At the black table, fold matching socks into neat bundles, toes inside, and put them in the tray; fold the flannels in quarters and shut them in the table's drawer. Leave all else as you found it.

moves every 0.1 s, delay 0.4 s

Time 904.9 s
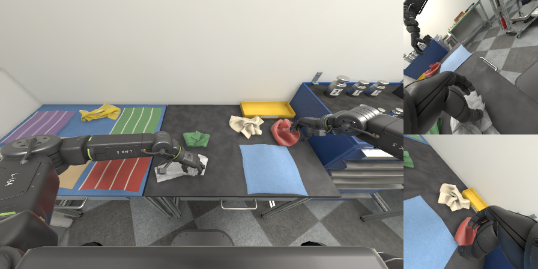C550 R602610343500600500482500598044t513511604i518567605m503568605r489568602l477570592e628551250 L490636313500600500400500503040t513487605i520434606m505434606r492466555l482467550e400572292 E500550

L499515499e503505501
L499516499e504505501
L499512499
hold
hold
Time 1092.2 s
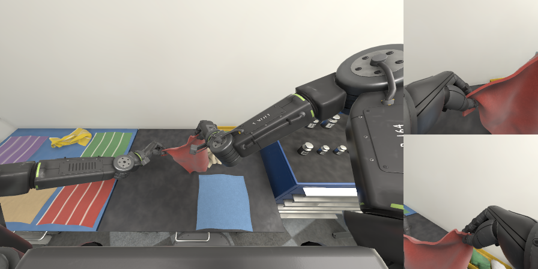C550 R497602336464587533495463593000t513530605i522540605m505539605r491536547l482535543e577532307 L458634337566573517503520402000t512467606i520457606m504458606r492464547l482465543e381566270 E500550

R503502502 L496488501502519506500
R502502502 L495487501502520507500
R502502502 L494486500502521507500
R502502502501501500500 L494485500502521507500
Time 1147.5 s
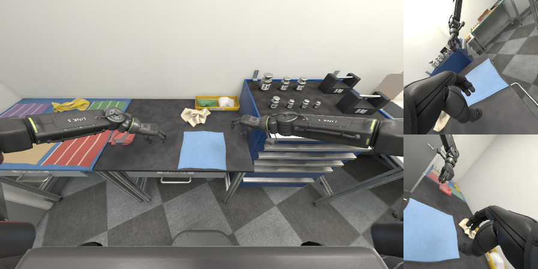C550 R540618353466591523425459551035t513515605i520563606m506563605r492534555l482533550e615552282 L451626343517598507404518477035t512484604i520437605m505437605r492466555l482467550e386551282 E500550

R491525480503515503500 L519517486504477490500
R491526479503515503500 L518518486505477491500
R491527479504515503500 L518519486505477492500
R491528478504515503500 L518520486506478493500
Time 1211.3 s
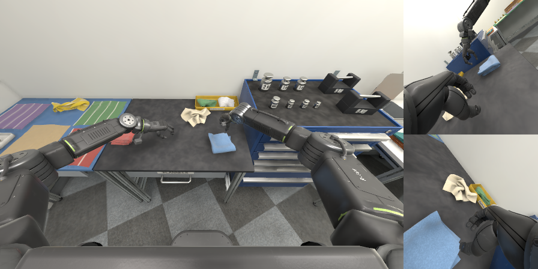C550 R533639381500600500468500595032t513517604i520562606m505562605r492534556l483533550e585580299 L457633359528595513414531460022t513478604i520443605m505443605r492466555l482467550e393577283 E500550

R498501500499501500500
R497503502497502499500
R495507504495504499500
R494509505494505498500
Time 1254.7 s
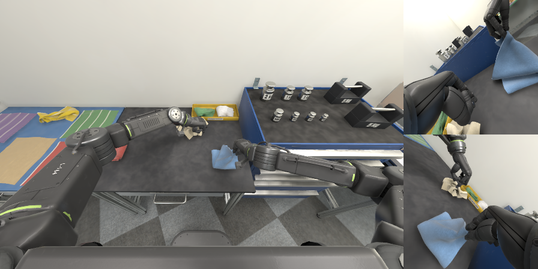C550 R539630332496599514475486596000t510538605i520545606m504547606r492535548l482534544e615577273 L501635367523597508408524470000t518463568i514460605m506463563r491466555l481467550e424578303 E500550

Rm500505501
Rm500505501
Rm500505501
Rm500505501
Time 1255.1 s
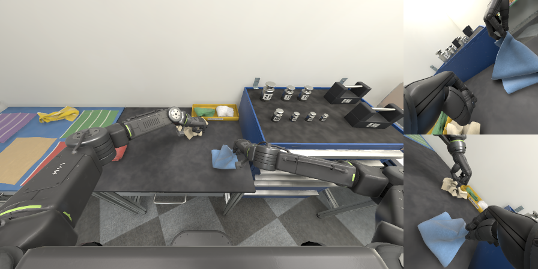C550 R539630332496599514475486596000t509539604i520545606m504553607r492535548l482534544e615577273 L501635367523597508408524470000t518463568i514460605m506463563r491466555l481467550e424578303 E500550

Rm500505501
Rm500505501
Rm500505500
Rm500504500
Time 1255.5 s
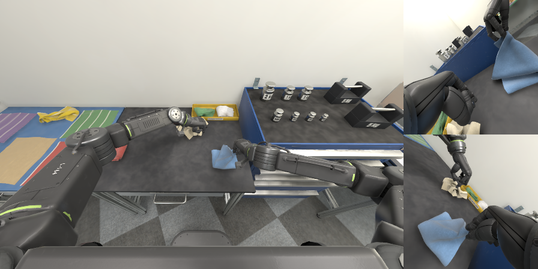C550 R539630332496599514475486596000t509539604i520545606m504559609r492535548l482534544e615577273 L501635367523597508408524470000t518463568i514460605m506463563r491466555l481467550e424578303 E500550

Rm500504500 Lt500499502i500497501
Rm500505500 Lt499502517i499484504m499499511
Rm500505500 Lt497518533i500470503m498486531
Rm500505500 Lt496538533i502459499m499466539
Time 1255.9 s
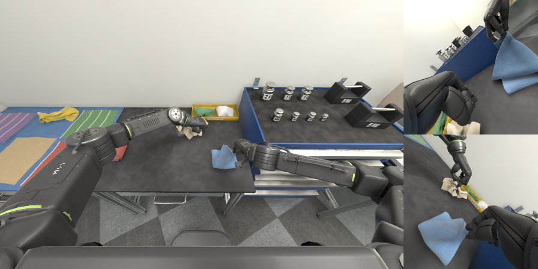C550 R539630332496599514475486596003t509539604i520545606m504564609r492535548l482534544e615577273 L501635367523597508408524470000t518463568i514460605m506463563r491466555l481467550e424578303 E500550

Rm500505500 Lt497542520i505469498m500455530l501500500
Rm500505500 Lt498531505i505476496m501463513
Lt499516499i504487497m501477502
Rm500504499 Lm501488500
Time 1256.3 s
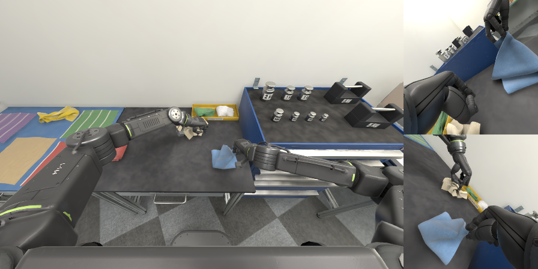C550 R539630332496599514475486596006t509539604i520545606m504571609r492535548l482534544e615577273 L501635367523597508408524470038t514486603i515428608m504443599r491466555l481467550e424578303 E500550

Rm500504499 Lt500503499
Rm500504499
Rm500505499 Lt500501500
Rm500505499
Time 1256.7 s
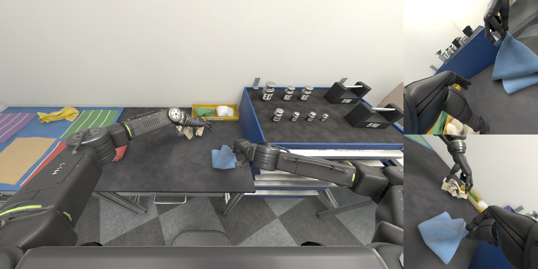C550 R539630332496599514475486596008t509539604i520545606m504575609r492535548l482534544e615577273 L501635367523597508408524470081t513509604i520411604m505413606r492466555l482467550e424578303 E500550

Rm500505499
Rm500505499
R499496500501500500500m500505499 L498498498499499500500t500495501i500508501m500505499
R498490501503501501500m500505499 L493495498496498499500t500490501i500513501m500511499
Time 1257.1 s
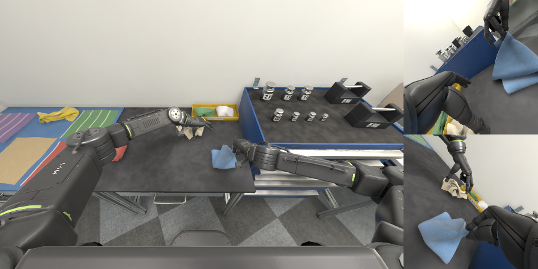C550 R539630332496599514475486596011t509540604i520545606m504581608r492535548l482534544e615577273 L501635367523597508408524470081t513511603i520411604m505410606r492466555l482467550e424578303 E500550

R496482503505501501500m500504499 L488492498493496499500t500488501i500514501m500511500
R494476504506501501500 L484489498491494498500t500487500i500512500m500512500
R493472505507501501500 L481488497490493498500t500488500i500506500m500512500
R492470506508501502500 L479487497489492498500t500495500i500504500m500510500
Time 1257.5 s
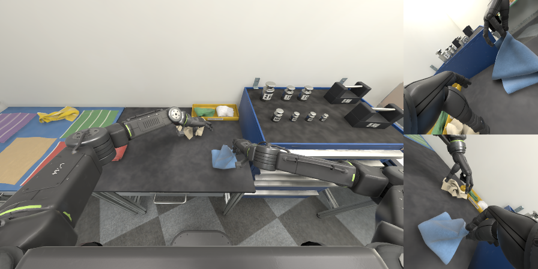C550 R539629332496599515476484596014t509540604i520545606m504587606r492535548l482534544e615577273 L500634367523597506408524468072t513504604i520421605m505418605r492466555l482467550e423578303 E500550

R491468507509501502500 L478486497487492498500t500495500i500504500m500505500
R490466508510501502500e496495509 L477486497486491498500t500496500i500502500m500501500e488489499
R489464509510502502500e495495512 L476487497485491497500t500491500i500504500m500501500r500500498l500500498e488489498
R488463510511502502500e494495513 L475488497485490497500t499500500i501500500r501500500l500500499
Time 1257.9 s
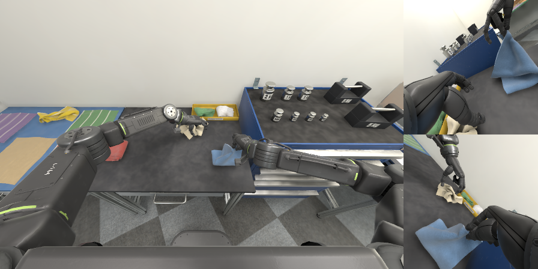C550 R537621334495597522477478595015t509540604i520545606m504589606r492535548l482534544e615576274 L495631366525597498411522460050t513492604i520429605m505430605r492466555l482467550e419576302 E500550

R486462511511502503500 L474489497485490496500t500501500i500501500r500500501
R484462512512501503500 L474491497485490494500r500500501l500500501
R484462513512501502500 L473492497485489493500
R483462513512501502500 L474492497486489492500
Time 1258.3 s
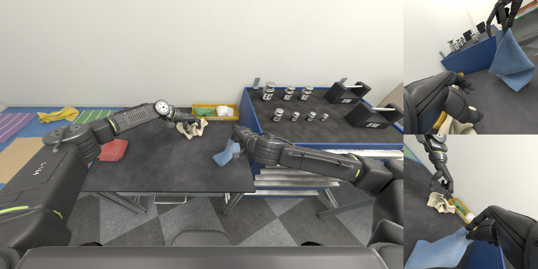C550 R533608338493594534480465592014t509540604i520545606m504589606r492535548l482534544e614575277 L486626365529594484417516446042t512487605i520432605m505432605r492466555l482467549e414572301 E500550

R483463513512501502500 L474493497486488491500
R481463514512501502500 L474494497487489491500
R481465514511501502500e484496520 L475494497487489491500
R481466514511501502500 L476495497487489492500
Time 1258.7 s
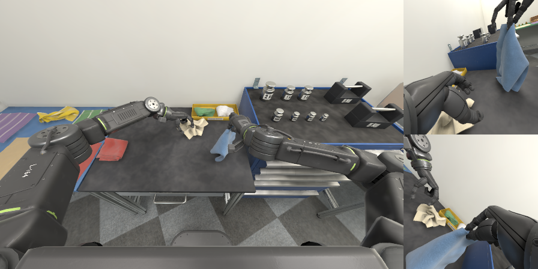C550 R528596343491588546482453587014t509540604i520545606m504589606r492535548l482534544e610574282 L478624364539588473426512434044t513489605i520433605m505432605r492466556l482467550e409571299 E500550

R481469514511501502500 L478496497487490492500
R481470514511501502500 L479497497488490493500
R482473513510500502500 L481498497489491493500
R483475512509500502500 L483498497490491494500
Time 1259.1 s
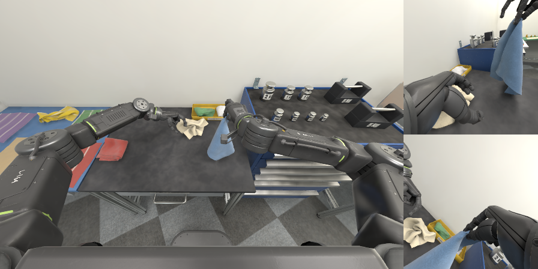C550 R522586348490583555484444581014t508540604i520545606m504589606r492535548l482534544e605573288 L472622363550580467435509425044t513489605i520433605m505432605r492466556l482467550e405573295 E500550

R484478511508500502500 L485498498491492494500
R486480510507501502500 L487499498492493495500
R488484508506501502500 L489499498494495496500
R493489505 L494500498496497497500
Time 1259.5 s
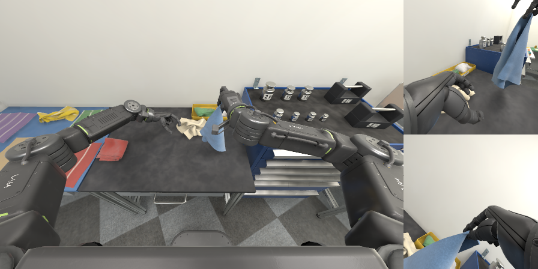C550 R516576353488575565486434574014t508540604i520545606m504589606r492535548l482534544e599573294 L465621362561570463445503417044t513489605i520433605m505432605r492466556l482467550e401574292 E500550

Re498497503 L497499498
hold
R501499498501500500500
hold
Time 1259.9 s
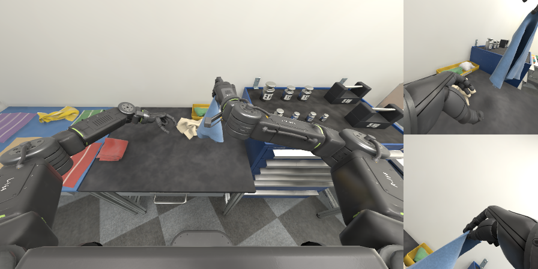C550 R512571356487571569488430570014t508541604i520545606m504589606r492535548l482534544e594573297 L462621362566565462450500414044t513489605i520433605m505432605r492466556l482467550e400575290 E500550

hold
hold
L501499499
hold
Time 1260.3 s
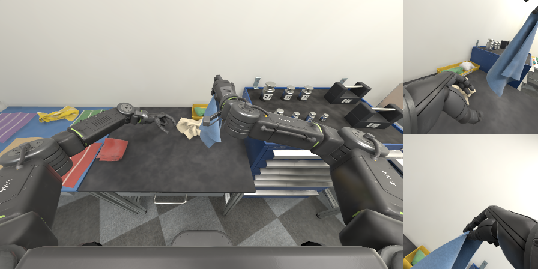C550 R512571356487571570488429569014t508541604i520545606m504589606r492535548l482534544e594572297 L461621362566564462450500413044t513489605i520433605m505432605r492466556l482467550e400575290 E500550

hold
B493496500
B481488499
B468479499
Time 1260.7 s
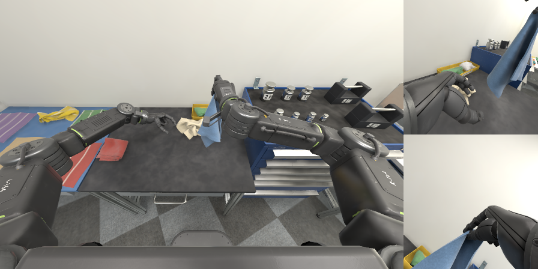C550 R512571356487571570488429569014t508541604i520545606m504589606r492535548l482534544e594572297 L462621362566564462450500413044t513489605i520433605m505432605r492466556l482467550e400575290 E500550

B458473499
R505497494 B454471499
B458473499
B467478499
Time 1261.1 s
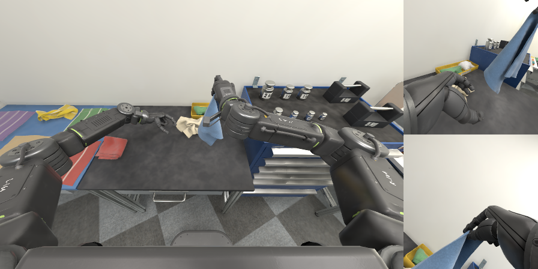C551 R513571355488571569487430570014t508541604i520545606m504589606r492535548l482534544e596572295 L463621361567564461450500413044t513489605i520433605m505432605r492466556l482467550e401574287 E500550

B481487499
hold
hold
hold
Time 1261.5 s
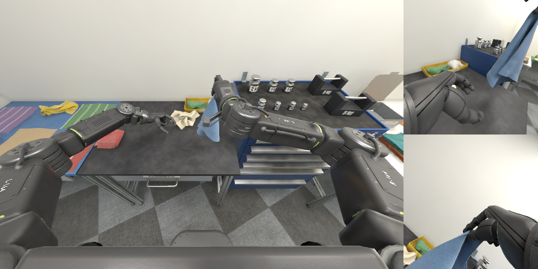C550 R512570357487570570488429569014t508541604i520545606m504589606r492535548l482534544e592572301 L461620363566564462450500413044t513489605i520433605m505432605r492466556l482467550e398575293 E500550

hold
hold
hold
hold
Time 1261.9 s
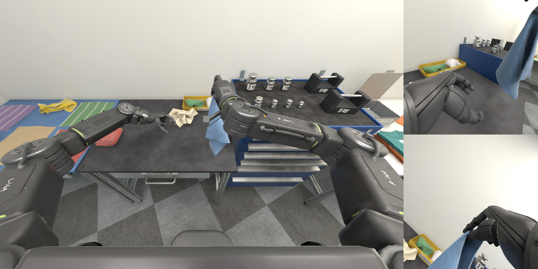C550 R512571357488571569488429570014t508541604i520545606m504589606r492535548l482534544e595572296 L462621362567564461450500413044t513489605i520433605m505432605r492466556l482467550e401575290 E500550

hold
hold
hold
hold
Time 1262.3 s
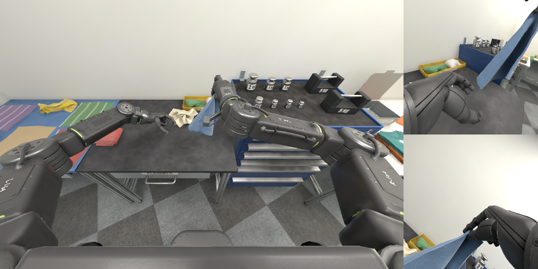C550 R512571357487570570488429569014t508541604i520545606m504589606r492535548l482534544e594572298 L462621362566564462450500413044t513489605i520433605m505432605r492466556l482467550e399575291 E500550

hold
hold
hold
hold
